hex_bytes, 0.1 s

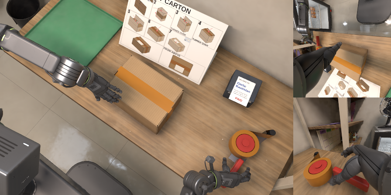R 329 1084 152, 44 65 61, 87 -13 -48, 76, tips 12 -6 104, 20 81 106, 6 84 105, -8 34 56, -18 33 50. L -155 923 424, 16 70 70, -52 -54 66, 25, tips 48 -86 62, 23 -119 83, 3 -128 86, -15 -121 82, -33 -102 73. Base. Camera 1182, 0 93 36, 100 0 0

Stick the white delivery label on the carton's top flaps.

8887C489F86E7F36C24E480082C8028007D78008007D580080080080080080080082581289B9098C1780B1D80080080080080080080080080080080080080281080D800800800
